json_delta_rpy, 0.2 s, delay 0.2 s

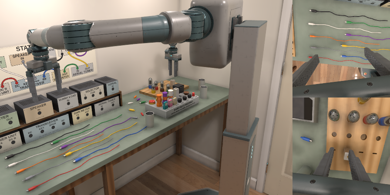R 524 -558 956, -1 1 -100, 96 -27 -1, 41. L 653 501 1143, 0 0 -100, 0 -100 0, 128. Base. Camera -340 1255 1577, 49 -79 -37, -86 -51 -3

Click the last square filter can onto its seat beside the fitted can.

{"right": {"position": {"x": 1.5, "y": -2.0, "z": -3.0}}}
